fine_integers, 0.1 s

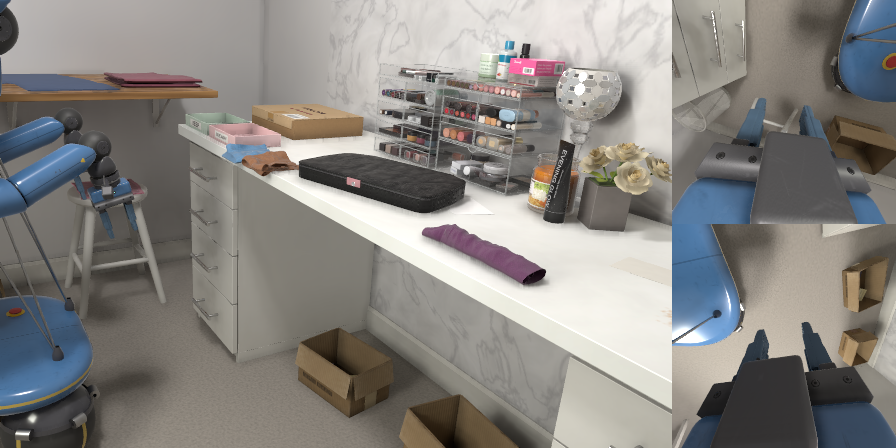R 333 -136 586, 23 0 -97, 97 -1 23, 50. L 335 224 587, 23 0 -97, -97 1 -23, 50. Base. Camera 1 -1637 1126, 52 79 -32, 85 -53 6
33276,-13577,58626,21101,20907,2466,4952,33464,22359,58657,-20843,21137,-2458,4976,0,0,0

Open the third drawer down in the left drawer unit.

33280,-13576,56702,21102,20908,2466,4952,33468,22359,56634,-20843,21138,-2456,4976,7,-6,0
